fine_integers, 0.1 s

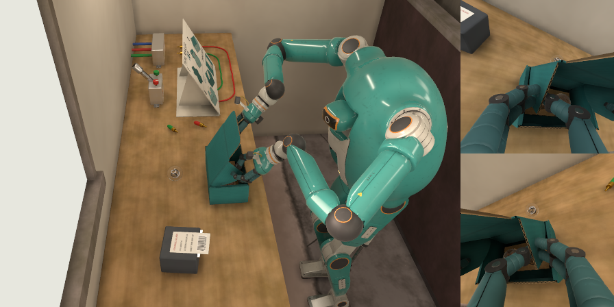R 498 -96 140, 70 24 -67, -2 -93 -36, 0, tips 0 -8 145, 12 4 144, -12 8 146. L 494 96 138, 70 -24 -67, 3 -93 37, 0, tips 0 9 145, 12 -3 144, -12 -8 147. Base. Camera 642 1109 1129, -9 -74 -66, -99 10 2
49768,-9617,13981,-25993,2202,-10524,0,0,-838,14534,1151,364,14439,-1152,813,14641,49405,9616,13770,25917,2449,10480,0,0,896,14499,1151,-292,14367,-1152,-832,14674,0,0,0

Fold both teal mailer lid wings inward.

49503,-9886,12918,-25369,2244,-10905,25,0,2091,12620,1151,-1448,13500,-1151,-1710,13232,49147,10015,12762,25247,2484,10873,0,0,-1985,12675,1152,1113,13692,-1152,1803,13145,19,-10,2
